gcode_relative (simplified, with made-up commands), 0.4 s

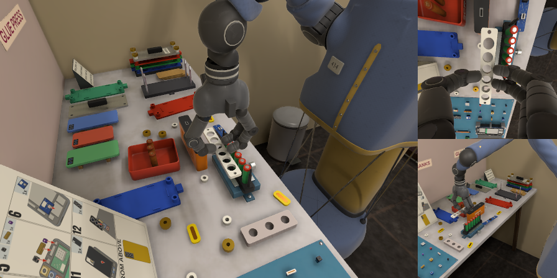R 678 160 149, 0 0 -100, -100 1 0, 19, tips 0 -22 159, 15 19 160, -15 19 160. Camera 842 524 530, -26 -70 -66, -93 37 -2

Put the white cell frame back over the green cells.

G91 G1 X-48.1 Y-24.3 Z-23.2 A0.0 B0.0 C0.0 S4.2
